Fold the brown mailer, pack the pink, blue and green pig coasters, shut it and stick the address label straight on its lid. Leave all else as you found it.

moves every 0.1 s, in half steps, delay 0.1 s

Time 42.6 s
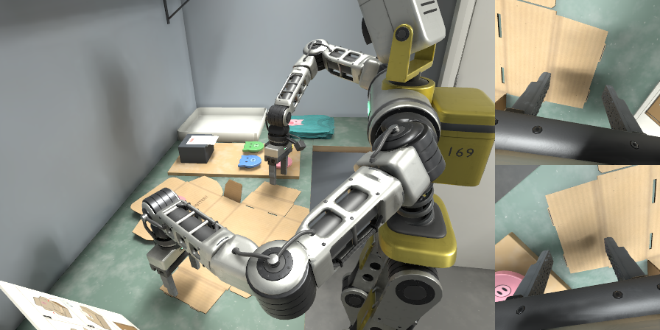C530 R518650483497600494448493415070e558563539 L456650381504600506448507415070e508593329

R503564495501500502500 L509564508
R502562493 L508562506
R498536494 L506536506
R496516493e486502490 L507514508
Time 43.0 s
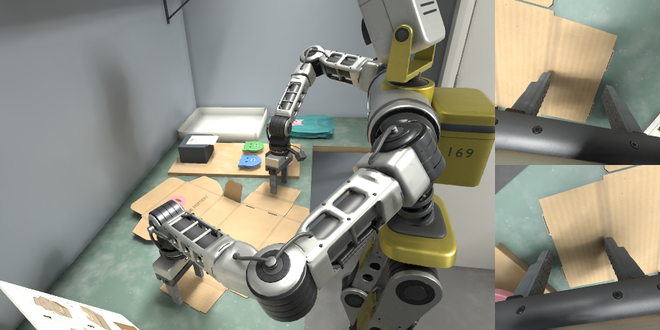C530 R518659483496600494448493415070e555568538 L458660382504600506448507415070e508595330

R493504490e486500488 L507504510
R493502490e491504492 L505504509
R495502491e497502499 L502502506
hold
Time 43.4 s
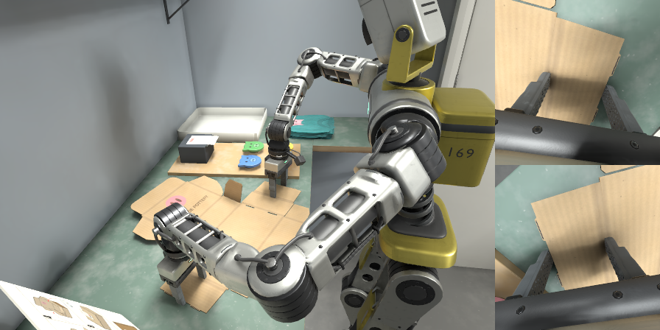C530 R518661481497600496448495415071e553569536 L459661384503600505449506414071e508596331

hold
R496490493 L502490506
R496476493 L502478506
R493466492 L505466509
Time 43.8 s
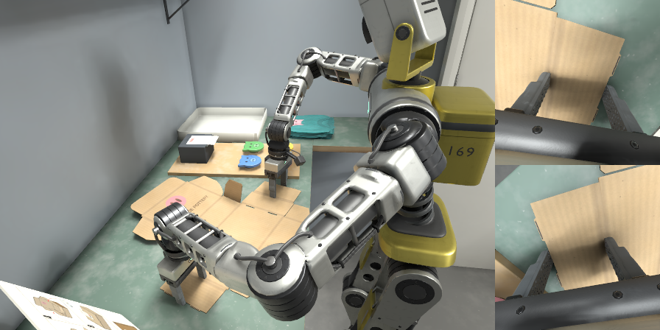C530 R518661481497600496448495415071e552568536 L459661383503600505449506414071e508596331

R493464490 L507464510
R491464486 L509466514
R488464483 L511468520
R486466475 L514468525
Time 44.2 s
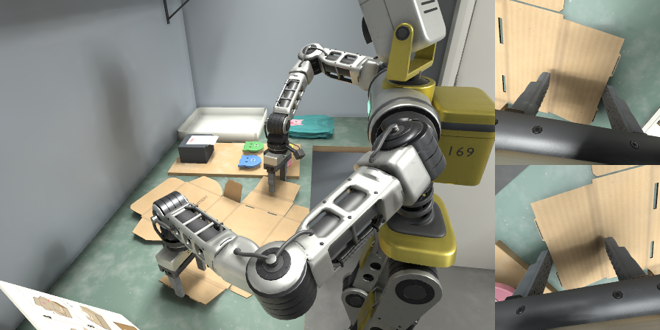C530 R517654480497600495448495415072e553565536 L459654384503600505449506414071e508594330

R482470470 L516470531
R481472468 L517476534
R482478470 L516478531
R483480472e481486479 L517480528
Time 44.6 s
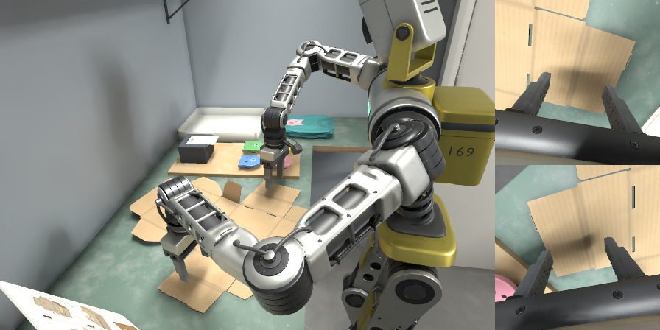C530 R514648475497600495448494415070e550562534 L462648390503600506448506415070e506593331

R484484471 L517484528
R490490482 L510492518
hold
hold
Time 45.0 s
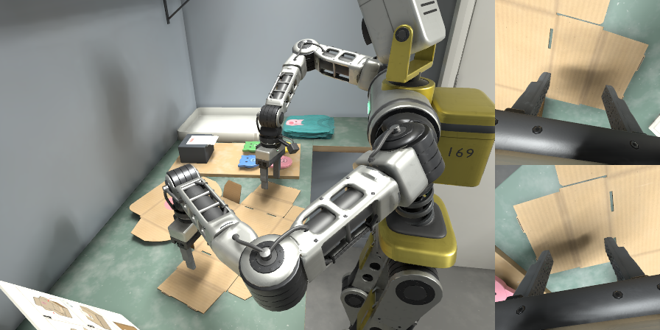C530 R511644470496600494448493415070e547560530 L465645395504600506448507415070e505593333

hold
R528482503 L510482474
R555466501 L526466450
R569470480 L551470448
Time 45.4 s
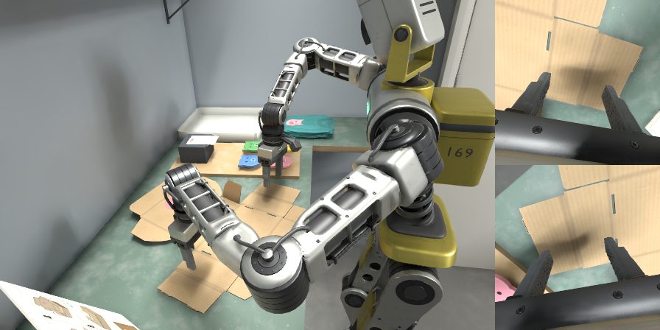C530 R515642470496600494448493415070e548560531 L466642391504600506449507415070e506592331

R568490457 L571490460
R561508442e469496470 L579508472
R554520439 L579518483
R534540441 L569538499e524492477
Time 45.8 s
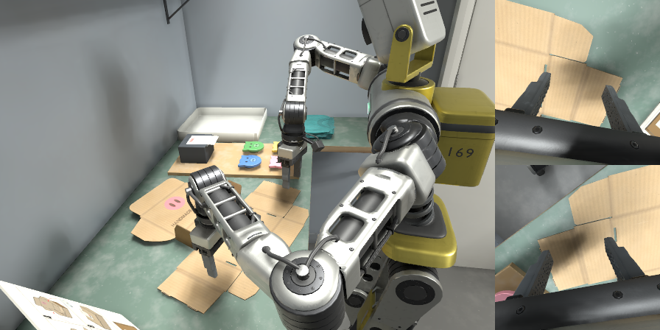C530 R528641461496600495448493415070e547557530 L481641383503600506448507415070e515588319

R513554448 L550554513e510504493
R501540470 L526540515e503512501
R499514490
L503500501
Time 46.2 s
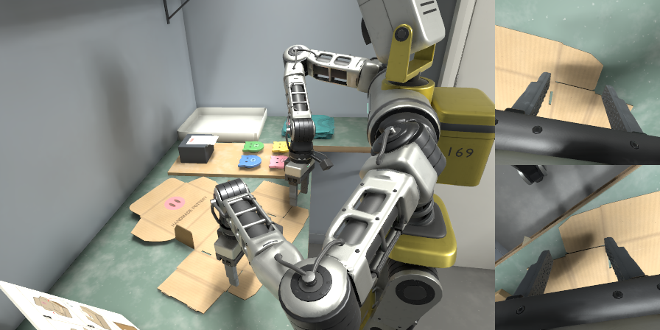C530 R531649452496600495448493415070e538563520 L490649385503600506449507415070e518589316

hold
R496500508 L493500498
R483500539 L454502494
R467502574 L415502490
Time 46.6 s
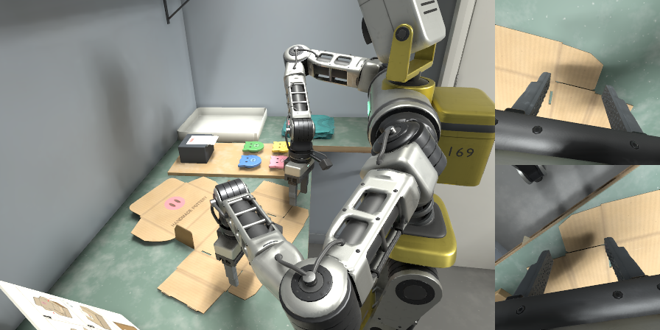C530 R530649453496600494448493415070e539563521 L489649385504600506448507415070e518589316

R458504591 L395504488
R457504594 L393504486
R459504593e556492549 L395504486
R461504588e548494539 L401502486
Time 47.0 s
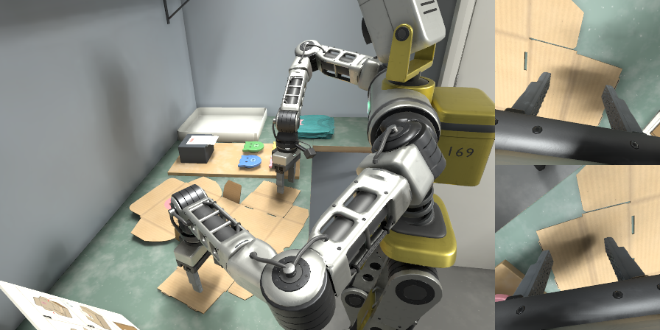C530 R522650473496600494448493415070e550562533 L467650382504600506449508415070e512591323

R476502556e528498521 L438502491
L478500497
R500500500
hold
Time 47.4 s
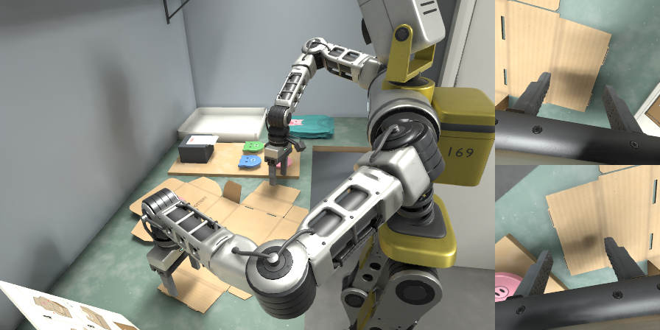C530 R518650482496600494448493415070e556561538 L456650381504600506448507415070e508592329

R500506500500502500500 L500506500
R501534496 L501534502500502500500
R500562494 L501562502
R498558494 L501558504
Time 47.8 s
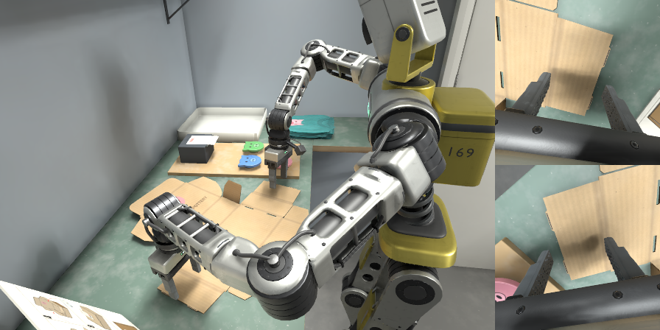C530 R518655482496600494448493415070e555563538 L457655381504600506448507415070e508593329

R496534495 L502534506
R495512491 L505512509
R494504487 L507504510
R494500489 L505500509
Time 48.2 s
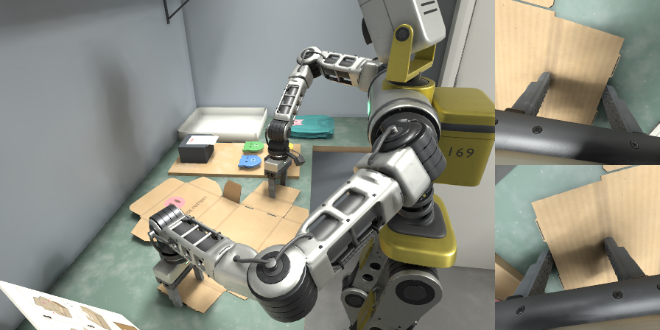C530 R517661480496600494448493415071e552568536 L457661382504600506448507415070e508597331

R496500493
hold
hold
R496486493493500504500 L502486506505500496500
R495472491488500508500e519484515 L503472510511500494500
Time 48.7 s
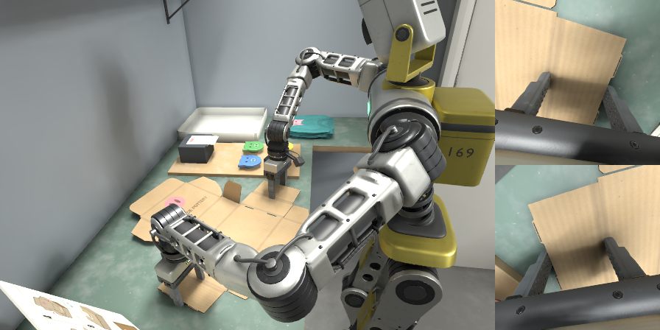C530 R517661480497600495448494415071e551568535 L458661383503600506448507415071e508597331

R492462488484500509500 L506462513516500491500
R491460486482500510500 L509462516518502490500
R488462483482500510500 L512466517518502490500
R487464479485500511500 L513468521516500491500
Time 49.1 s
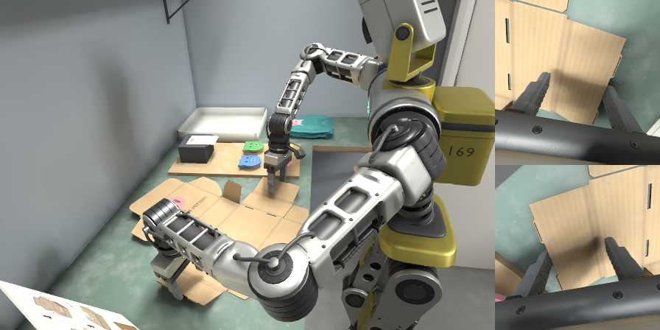C530 R516655479492599487448484416071e556565538 L458654384508599514448516416071e508595329

R484468476486500509500 L514472525512500492500
R483474474487500506500 L515476527510500493500
R483478474491500505500 L516478529509500495500
R483480474495500504500 L516480529507500496500
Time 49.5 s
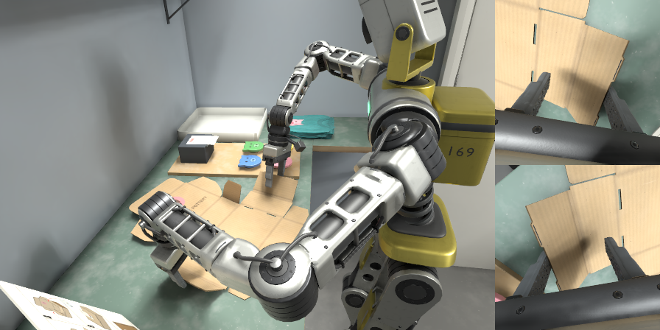C530 R514648475487597478449474418071e559564540 L461648388513597522450526417071e508594329

R490486482497500503500 L512488519
R495494491
hold
hold
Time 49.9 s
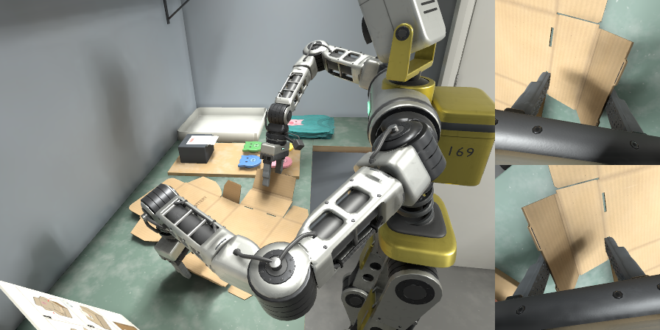C530 R512646471485596476449472419071e557564539 L463646391515596525450529418071e508594329

R523474495511500494500 L515476481489502506500
R548454491521500487500e486452483 L532454462479502513500
R562460472521500487500e471454467 L554460458479500513500e528464451
R566486449516500491500e454472454 L574488468484500509500
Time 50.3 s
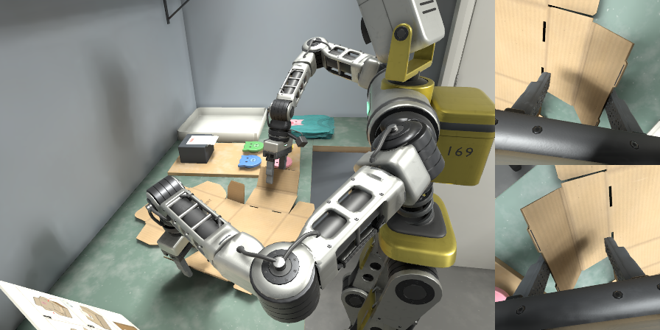C530 R516641470489598483448479417071e556559537 L466641387510598517448520417070e510591325

R559506437512500492500 L583508477489500506500
R550520433511500494500 L584522486491500505500
R532540437507500496500 L570542503494500502500
R514554445 L552554517496500501500
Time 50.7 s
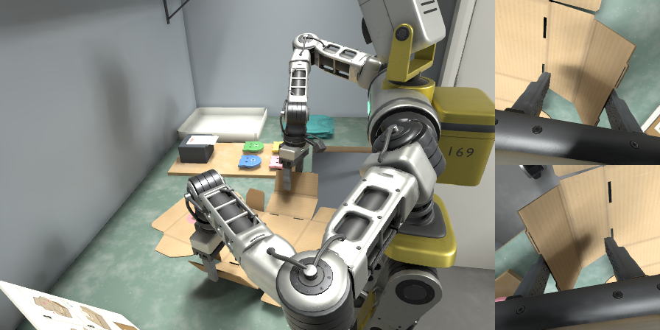C530 R529641458495600493447491415071e544556526 L482641381504600508448509415070e518586316

R500540468 L531540517
R498516488
L503502501
hold
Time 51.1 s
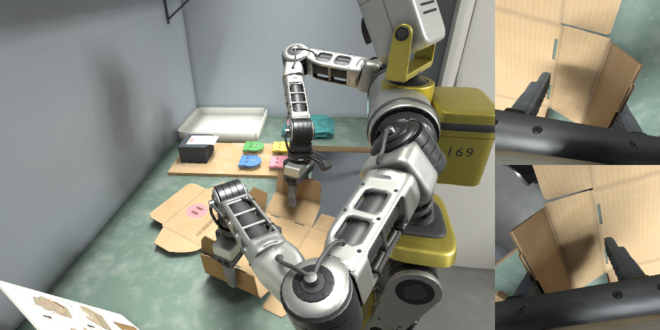C530 R530649451496600494447493415071e537562519 L489649384503600506448507415070e519588316

R495500504 L494502502
R472500517 L471500516
R449500531 L447500532
R436500537e514492517 L435500540
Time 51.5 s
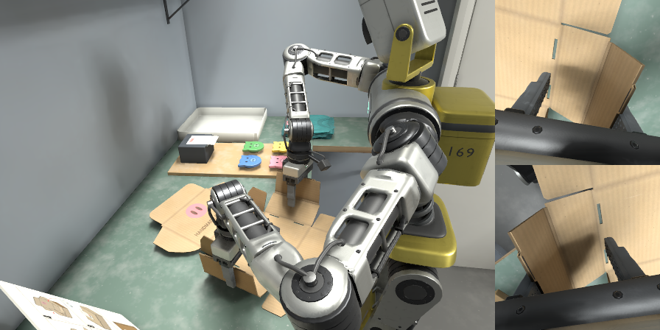C530 R528649452496600494447493415071e538562520 L487649385503600506448507415070e517589317

R434500538 L435500540
R434500538 L435500540
R442500542 L436500531
R479504553 L443502493
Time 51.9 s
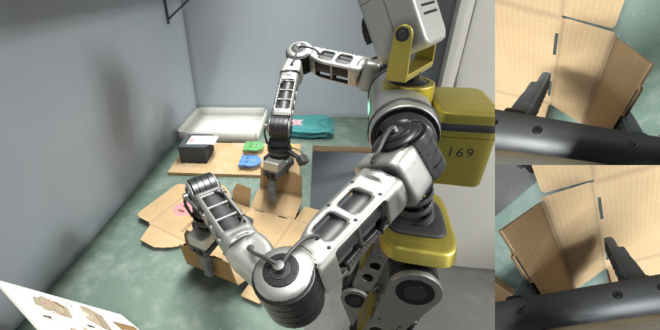C530 R515649460496600494447493415071e541561524 L474649393504600506448507415070e509594328

R521506567502498499500e542494545 L452504450
R544502572e555490554 L460502427
R549494566e561488554 L467496424
R548474544500500500500 L485474440
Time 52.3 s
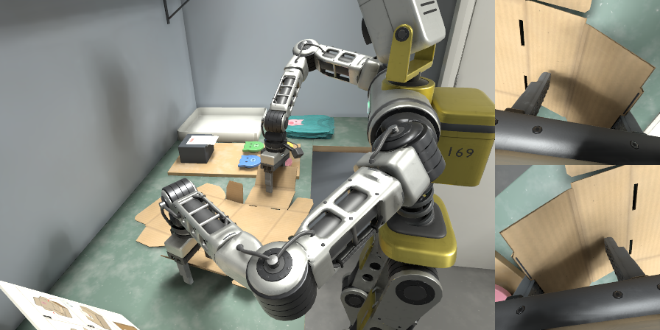C530 R516649474496600494448493415070e549561532 L463649386504600506448507415070e508593328

R542456520 L503456457500498500500
R527466504 L509464476
hold
R500500500
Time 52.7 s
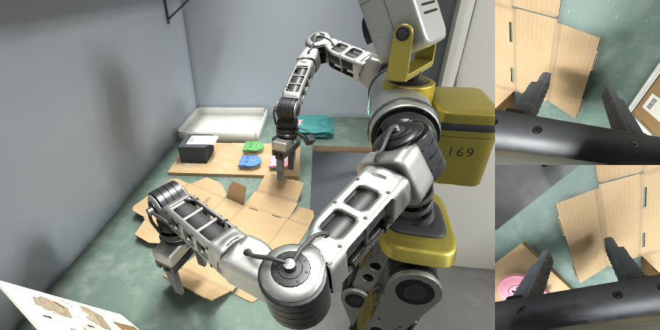C530 R524643479496600494448493415070e559557539 L462643376504600506448507415070e512589323

L498500501
R504498494 L508498499
R522496464 L546496498
R542494428 L585494496
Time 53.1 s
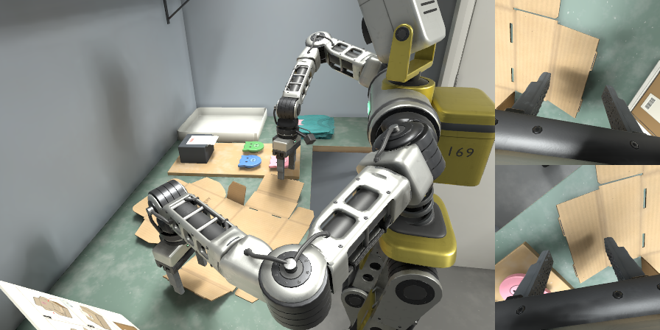C530 R525643479496600494448493415070e559557539 L462643376504600506448507415070e512589322

R548500407e434496446 L605498500
R540510403e423504430 L604510511
R520528405e420522423 L595532528
R504542415e429540418 L580544539
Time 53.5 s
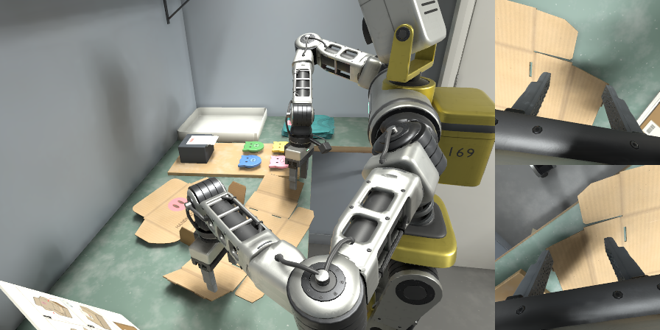C530 R533643462496600495448493415070e546557529 L482643377503600506448507415070e520585313

R497532446e458528448 L548532531e497510503
R500512479
R499500498 L503498501
hold
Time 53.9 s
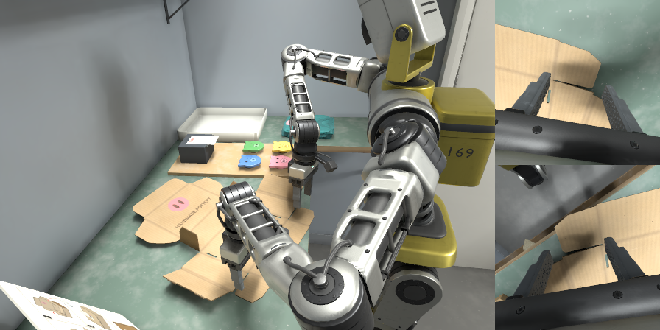C530 R533649449496600495448493415070e536562517 L493649382503600506449507415070e521587313

hold
L498500501
hold
R499500503
hold
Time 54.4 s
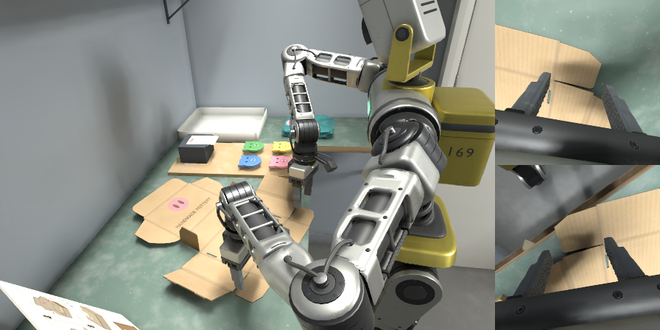C530 R533649450496600494448493415070e536562517 L493649382504600506448507415070e521587313

hold
hold
R501538497500498500500 L502540499
R503572497 L502574499
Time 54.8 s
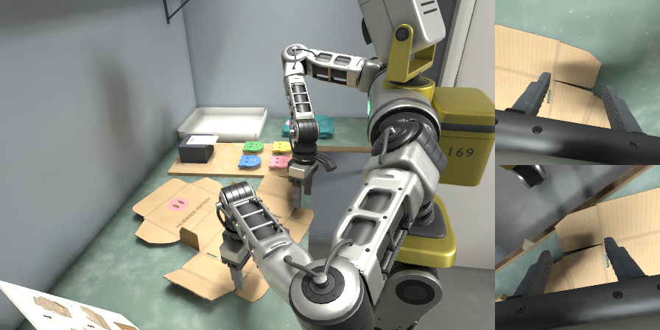C530 R533649450496600494448493415070e537562518 L493649382503600506448507415070e521587313

R503566497 L503568501
R501538496 L503538503
R497514490 L506514506
R494504487 L506504511
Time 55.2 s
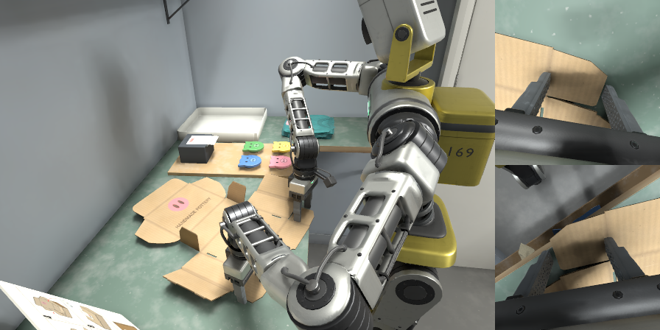C530 R534661449496600494449493414071e535571515 L494661383504600506448507415070e521591315

R494502489 L506502511
hold
R496500495496500501500
hold
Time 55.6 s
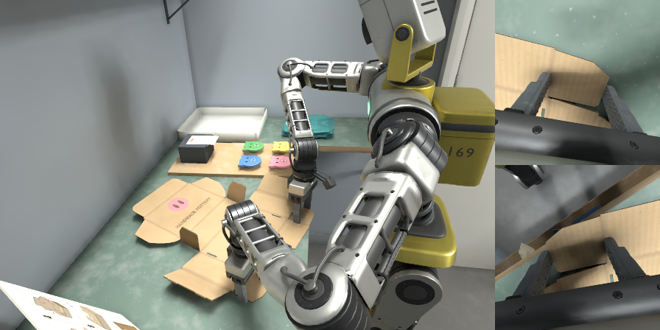C530 R533661448497600496449495414071e534571514 L494661383503600505449506414071e520592316

hold
R494492494511500494500 L504494507489500506500
R494484494523500486500 L504484507477500514500
R493478492527500485500e473476437 L505478509474500517500
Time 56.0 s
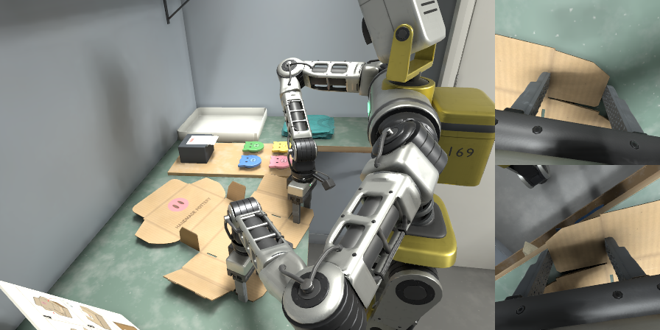C530 R533660448501600502449502414072e533571512 L494661383499600498449498414071e519593317

R494476489523500486500 L508478512477500514500
R492476488516500491500 L509478514484502509500
R492480488507500496500 L507480515491502505500
R494486489502500499500 L506488511
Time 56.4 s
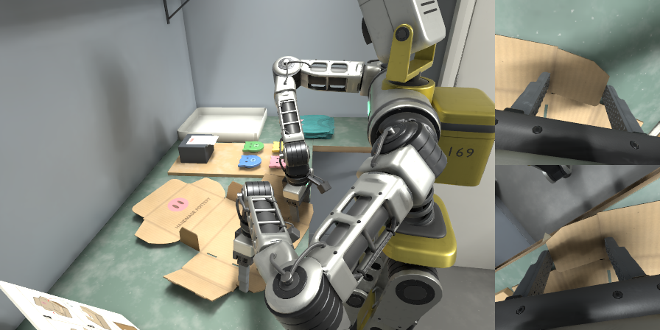C530 R532656447511598518450521416072e528567501 L495656385489598483450480416071e514596323

L504496507
hold
hold
R503510510484500509500 L498512492515500489500
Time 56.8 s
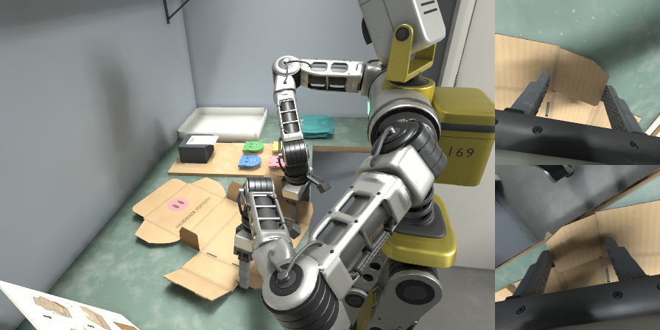C530 R532655446511598519450522416071e528567499 L495655385489598482450478416071e513596324

R508522518472500517500 L490524482528500483500
R509528516466500519500 L491528486534500481500
R506526504468500517500 L496526495532500483500
R498514494478500511500 L501514504520500489500
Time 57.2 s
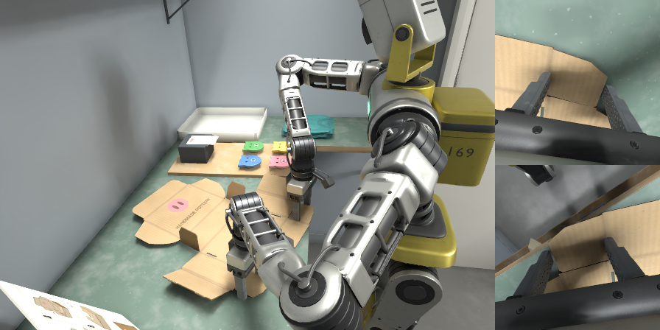C530 R533659449500600500449500414070e532568510 L494660383500600500449500414070e519593317

R494500489491500505500 L505500509509500495500
R494478487490500507500e506486511 L506478511511500494500e501500502
R494462487483500512495 L507462510520500489495e510478486
R491454486479500513500 L511454513521500487500e510470484
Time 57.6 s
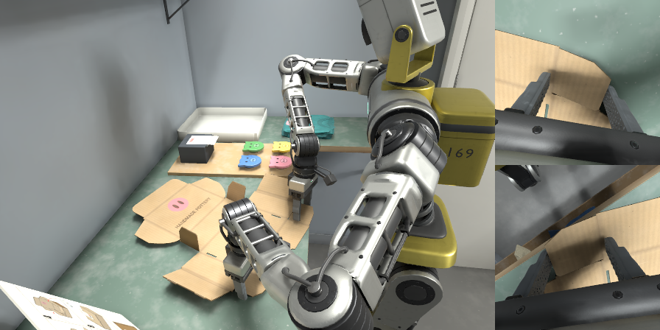C530 R533658447494599490449488415071e535569515 L494658384506599510449512415071e521592315

R488454481480500511486 L512454519519500488486
R484460478485500507500 L516462524514500491500
R483464474489500506485 L517466526511500494485
R481472468491500505500 L519472532509500495500
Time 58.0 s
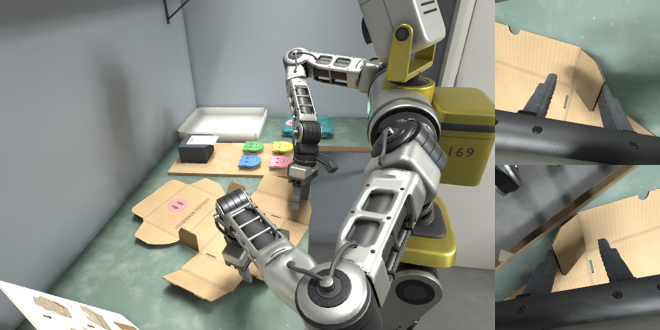C530 R530649443487597478450474417042e538565521 L497649388513597522451526417042e523587312

R478480463491500505490 L522480537509500495490
R477492461491500505500 L520492538509500495500
R478500463492500507500 L520500538509500495500
R477510461488500508500 L524510541512500492500
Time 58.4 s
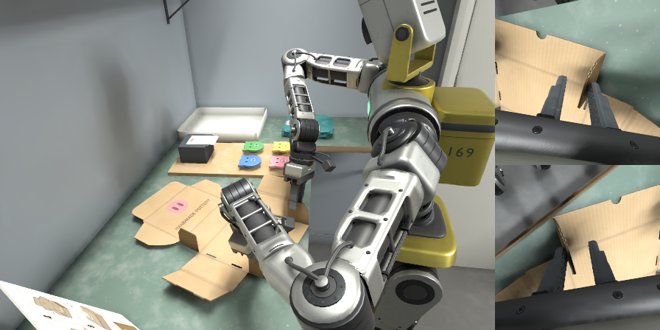C530 R526645436483595472451467419030e537565518 L501645395516595528452532419030e521588314

R476520457484500509500e489534487 L526520542516500491500
R476530459484500509500e492542488 L524530541516500491500e499512503
R481538466484500509500e497550490 L519538534516500491500e499524511
R486544475 L515544527
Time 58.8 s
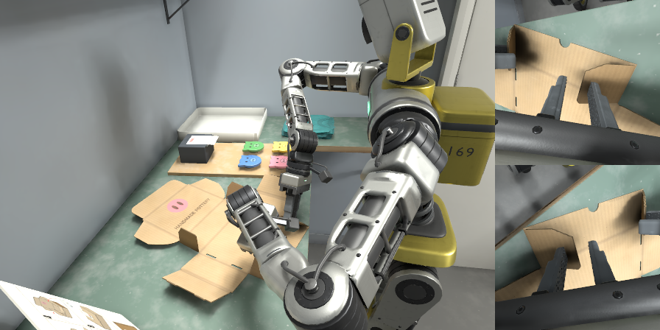C530 R521650427477590463454456423030e534572515 L507650404522590538454544423030e520591316

R490540482 L510540518
R497506497505500496500 L501506502495500504500
R506472513514500491500 L494472487486500509500
R515458527524500488500 L485458473477500514500
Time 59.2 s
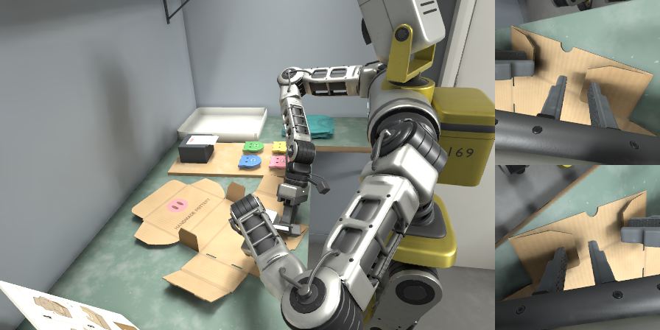C530 R519654425478590462454456423030e533578513 L508654406523590538454544423030e519596318

R522464535529500484496 L480464464469500516496
R524480543532500481500e491442480 L474480458468500519500
R525496545532500481496 L473496456471500520494
R519504534530500495500 L480506464480500523500
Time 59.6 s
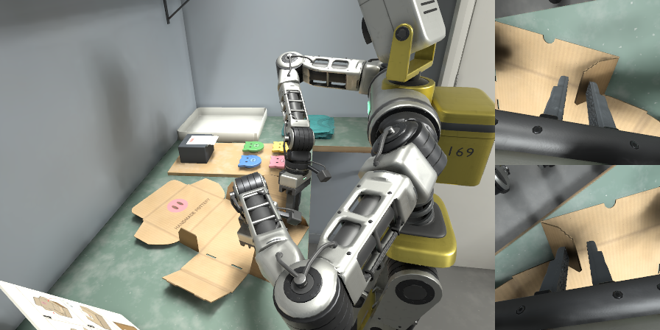C530 R524648433489598482450479416025e531566509 L503648399510598518450521416024e517592319

R515506520525500507497 L490508476493498525500
R513506513523502514500 L494508483500498525500
R512508511523502514500 L494506483500498525496
R511508513523502514500 L495506485500498527500
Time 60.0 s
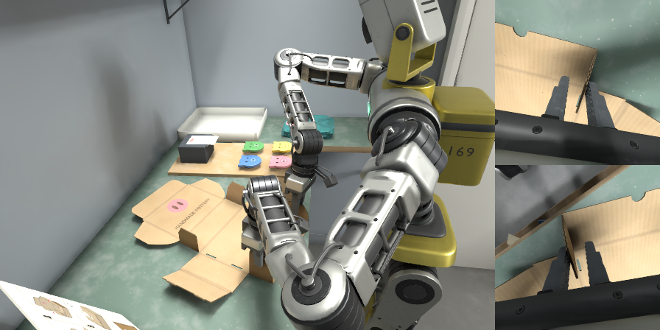C530 R527649437485599501449493414022e529562502 L501650393492599513448507415020e519591316

R510506511521502514500 L495506485502498525500
R506502506 L497504490500500515500
R503502503503500503497
R499500503500500500497
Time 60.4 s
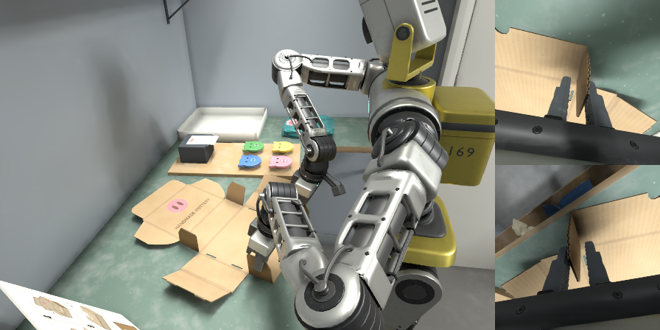C530 R529650439478597513449499414020e526561493 L500651391478597513449500414020e523589313

R500500500 L501500502500500500500
hold
hold
hold
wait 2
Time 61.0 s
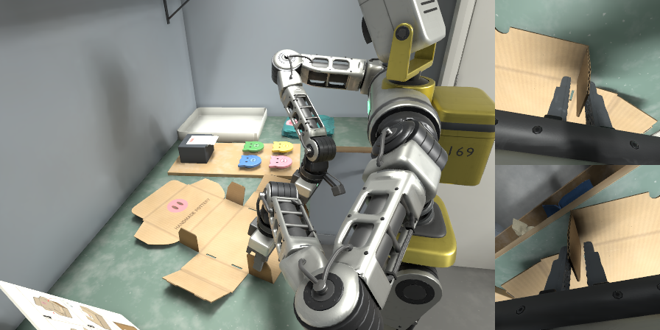C530 R529650439478597513449499414019e526561493 L500651391478597513449500414020e523589313

R502502499
hold
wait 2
R500500500500500500491 L500500500500500500490
hold
